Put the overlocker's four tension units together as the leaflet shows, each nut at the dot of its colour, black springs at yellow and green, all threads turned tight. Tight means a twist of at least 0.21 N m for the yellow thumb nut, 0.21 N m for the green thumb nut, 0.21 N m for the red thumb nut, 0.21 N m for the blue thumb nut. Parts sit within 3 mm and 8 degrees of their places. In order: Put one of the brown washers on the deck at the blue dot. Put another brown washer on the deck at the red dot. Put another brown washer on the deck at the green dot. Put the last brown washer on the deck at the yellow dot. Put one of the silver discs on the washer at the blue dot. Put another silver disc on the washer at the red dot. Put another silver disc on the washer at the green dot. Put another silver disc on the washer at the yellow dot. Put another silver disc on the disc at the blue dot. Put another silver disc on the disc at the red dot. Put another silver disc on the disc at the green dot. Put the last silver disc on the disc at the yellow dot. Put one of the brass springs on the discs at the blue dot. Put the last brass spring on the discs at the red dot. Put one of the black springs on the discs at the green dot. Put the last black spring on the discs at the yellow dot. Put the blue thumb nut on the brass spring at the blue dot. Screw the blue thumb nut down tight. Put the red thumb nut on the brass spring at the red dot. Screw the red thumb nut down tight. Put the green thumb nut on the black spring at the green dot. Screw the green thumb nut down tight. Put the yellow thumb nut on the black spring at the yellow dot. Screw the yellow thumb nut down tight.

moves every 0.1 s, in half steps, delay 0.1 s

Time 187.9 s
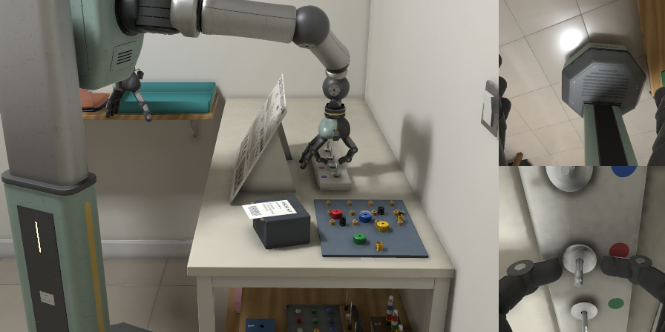C523 R558674675500600500400500499030t500475629i523593636m500523631r477592637e531563616 L396656747500600500590500456126t500576645i523426647m500426647r477426647e331550754

Ri500506496r500506495
Ri500502498r500505496
hold
hold
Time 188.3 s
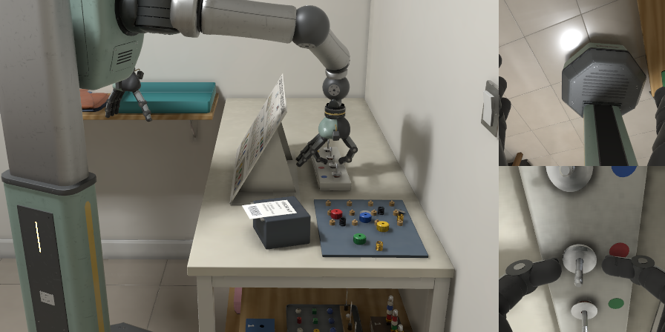C523 R558674675500600500400500499031t500474629i523601630m500524631r477601631e531563616 L396656747500600500590500456126t500576645i523426647m500426647r477426647e331550754

R498486500
R498470496500502500500
R501452480500508500500
R504442456500516500500
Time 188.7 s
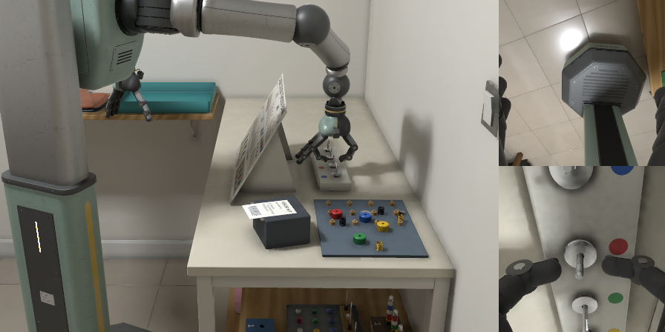C523 R558671675500600500400500500032t500474629i523602629m500524631r477603629e532562615 L396656747500600500590500456126t500576645i523426647m500426647r477426647e331550754

R513462419500532500500
R517488389500550500500
R521504377500562500500
R523508373500570500500
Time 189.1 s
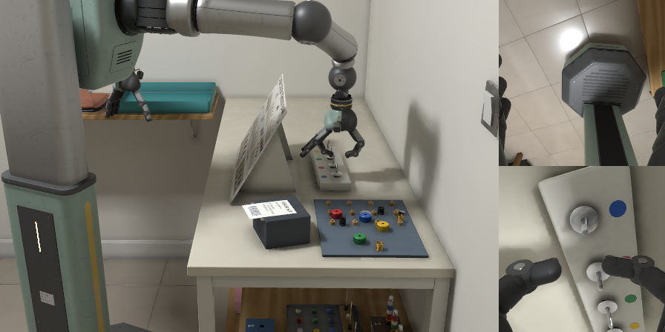C523 R561664659501600500403501523032t500474629i523602629m500524631r477602629e530559599 L396656747500600500590500456126t500576645i523426647m500426647r477426647e331550754

R523510373500572500500
R521510373500572500500
R521510375500566500500
R521512379500558500500
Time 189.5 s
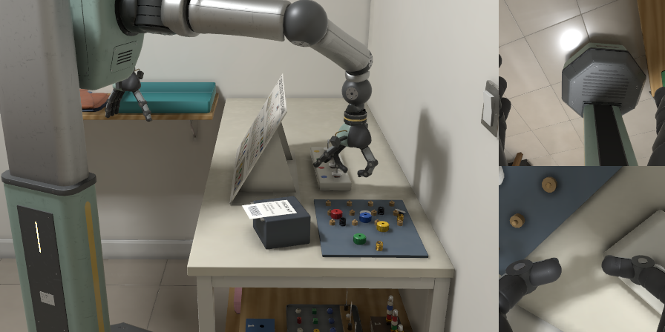C523 R567666631500600500428501570032t500474629i523602629m500524631r477602629e525556582 L396656747500600500590500456126t500576645i523426647m500426647r477426647e331550754

R518520393500542500500
R515528417502526500500e491502480
R506530452500512500500
R501526484
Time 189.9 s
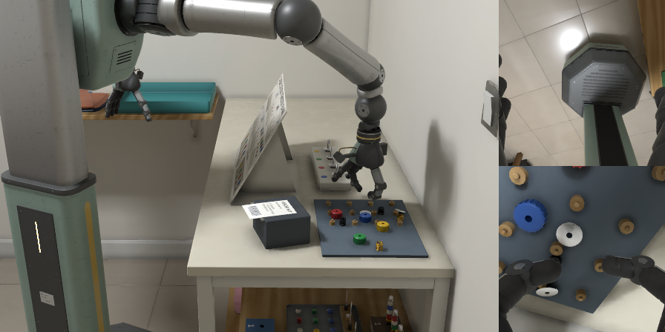C523 R571671609500600500455500589032t500474629i523602629m500524631r477602629e521554574 L396656747500600500590500456126t500576645i523426647m500426647r477426647e331550754

R498514500
hold
hold
hold
